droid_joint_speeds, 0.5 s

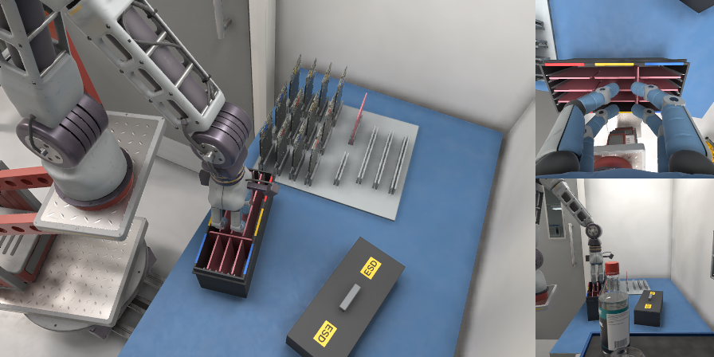R joints 13 8 136 0 36 81, 637 -83 167, 1 0 -100, -7 -100 0, 16, tips 18 -15 147, 18 17 147, -18 18 147, -18 -17 147. Torso joints 384. Base. Camera 763 -469 916, -8 54 -84, 99 14 0

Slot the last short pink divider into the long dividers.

[-0.50, 0.12, -0.34, 0.00, 0.22, -0.07, 0.88, 0.000, 0.000, 0.000, 0.000, 0.000, 0.000, 0.000, 0.000, 0.000, 0.000, 0.002, 0.001, 0.000, 0.000, 0.000, 0.000]
